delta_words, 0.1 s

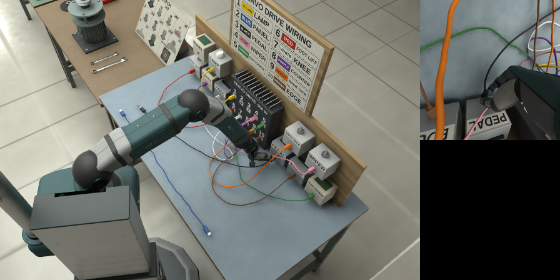R 256 1304 868, 89 45 4, -42 82 39, 2, tips 18 35 124, 17 59 125, 7 45 63. Base. Camera 2158, 0 80 59, 100 0 0

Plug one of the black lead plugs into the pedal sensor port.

R right 12 away 9 tipaway 0 close 2t501530487i504472486m500500500 B500500500
